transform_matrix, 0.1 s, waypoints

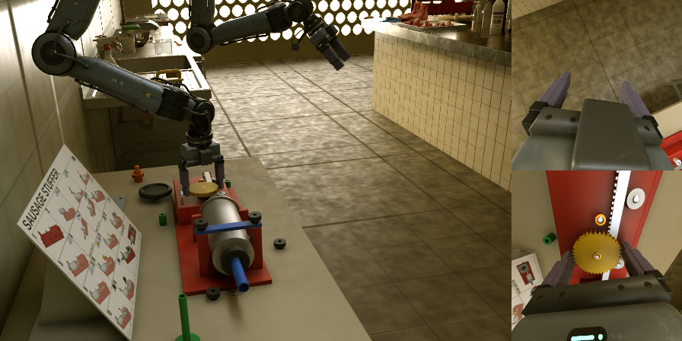R 187 -234 93, -1 0 -100, 71 71 -1, 87. L 466 275 347, 64 6 -77, -3 -99 -10, 94. Base. Camera 750 -1401 643, -31 88 -37, 95 32 -4
right matrix: -0.707 0.707 -0.007 0.187 0.707 0.707 -0.003 -0.234 0.003 -0.007 -1.000 0.093; gripper: 0.087
left matrix: 0.768 -0.031 0.640 0.466 -0.087 -0.995 0.057 0.275 0.635 -0.099 -0.766 0.347; gripper: 0.094
base: 0.000 0.000 0.000

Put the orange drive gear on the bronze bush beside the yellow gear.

right matrix: -0.707 0.707 0.007 0.187 0.707 0.707 0.003 -0.234 -0.003 0.007 -1.000 0.108
left matrix: 0.774 -0.024 0.633 0.466 -0.083 -0.995 0.063 0.275 0.628 -0.102 -0.772 0.347
